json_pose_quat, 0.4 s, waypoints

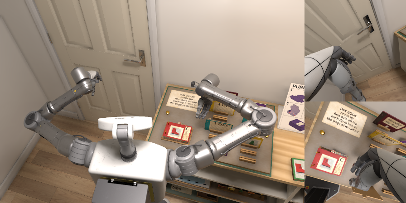R 488 -278 214, -66 30 -69, 64 -27 -72, 17, tips 16 34 134, 25 67 135, 7 67 135, -11 67 132. L 585 336 291, 0 0 -100, -100 0 0, 104, tips 9 10 133, 25 -112 135, 7 -113 135, -11 -113 131. Base. Camera -467 -243 1523, 61 14 -78, 15 -99 -6
{"right": {"position": [0.488, -0.278, 0.214], "rotation": [0.333, -0.767, -0.506, 0.212], "gripper": 0.017, "thumb": [0.016, 0.034, 0.134], "index": [0.025, 0.067, 0.135], "middle": [0.007, 0.067, 0.135], "ring": [-0.011, 0.067, 0.132]}, "left": {"position": [0.585, 0.336, 0.291], "rotation": [0.002, 0.707, -0.707, 0.000], "gripper": 0.104, "thumb": [0.009, 0.010, 0.133], "index": [0.025, -0.112, 0.135], "middle": [0.007, -0.113, 0.135], "ring": [-0.011, -0.113, 0.131]}, "base": [0.000, 0.000, 0.000]}

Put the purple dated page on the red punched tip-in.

{"right": {"position": [0.419, -0.380, 0.215], "rotation": [0.198, -0.781, -0.591, 0.024], "gripper": 0.016, "thumb": [0.016, 0.034, 0.135], "ring": [-0.011, 0.067, 0.131]}, "left": {"position": [0.585, 0.335, 0.291], "rotation": [0.001, 0.707, -0.707, -0.001]}}
